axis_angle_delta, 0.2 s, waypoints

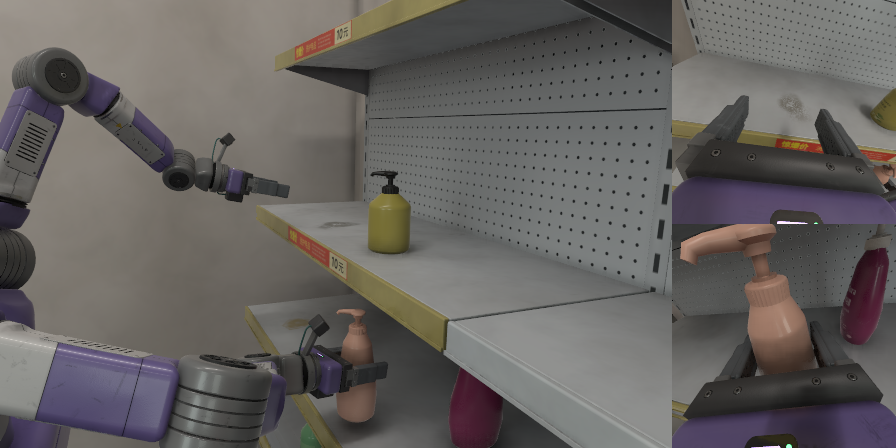R 639 19 116, 96 26 -15, 26 -97 0, 70. L 573 381 398, 98 0 -21, 0 -100 0, 94. Camera 256 -774 534, 37 91 -18, 93 -37 1

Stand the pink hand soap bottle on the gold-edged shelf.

right position: -4.4 -1.8 2.0; rotation: 0.00 0.00 -1.00 2.0; gripper: 6.5
left position: 0.0 0.0 0.0; gripper: 9.4
